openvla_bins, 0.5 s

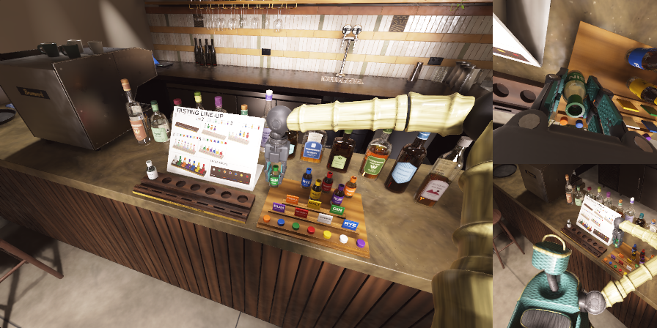R 110 45 812, 1 81 58, 95 18 -27, 35. Base. Head -16 36. Camera 615, 0 -81 -59

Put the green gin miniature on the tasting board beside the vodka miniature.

31 119 136 128 128 128 54 128 128 128 128 128
